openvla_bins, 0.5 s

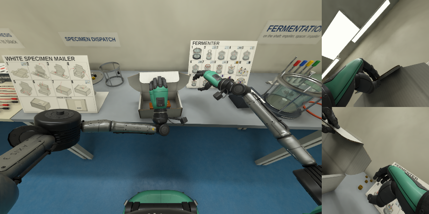R 209 -134 612, -34 12 93, -40 -92 -2, 47, tips 15 16 124, 21 78 125, 4 78 125, -12 79 122, -27 80 109. L 4 -121 506, -6 -77 64, 0 64 77, 4, tips 15 -37 124, 21 -56 126, 5 -55 126, -13 -54 123, -28 -52 110. Base. Head 0 40. Camera 1297, 0 -68 -73

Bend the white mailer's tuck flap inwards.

128 128 128 128 128 128 125 128 128 128 128 128 128 128 128 128 128 128 128 128 128 128 128 139 152 94 129 124 147 128 145 128 128 103 126 128 102 125 129 106 126 128 108 128 128 128 128 128 128
